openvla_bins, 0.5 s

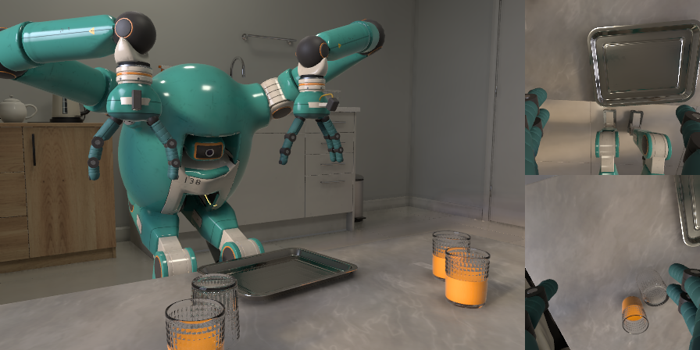R -220 -7 798, -1 100 3, 94 -1 35, 114, tips 0 -66 146, 12 65 147, -12 65 147. L 111 -42 1061, 0 99 11, -87 5 -50, 126, tips 0 75 145, 12 -74 147, -12 -74 147. Camera 336, 0 -99 -11

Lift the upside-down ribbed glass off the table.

198 175 98 103 179 132 201 128 131 128 128 125 128 128 125 128 128 128 128 128 128 128 255 128 128 128 128 128 128 128 128 128
